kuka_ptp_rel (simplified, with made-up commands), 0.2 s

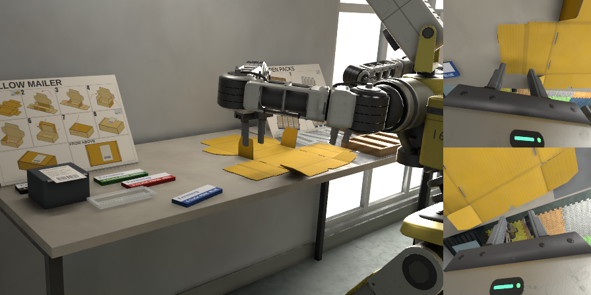R joints 101 40 -97 129 -93 85 96, 354 -113 98, 17 0 -98, -13 -99 -2, 46. L joints 94 36 -89 92 -86 91 49, 480 143 103, 0 -4 -100, -13 -99 4, 46. Torso joints 305. Base. Camera -579 1168 474, 74 -63 -26, -64 -77 4

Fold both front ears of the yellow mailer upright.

R: PTP_REL {A1 0.64, A2 -3.26, A3 -1.56, A4 5.34, A5 -6.82, A6 1.73, A7 9.00}
L: PTP_REL {A1 -0.40, A2 -7.22, A3 -0.18, A4 -13.74, A5 -1.06, A6 -0.06, A7 -6.54}
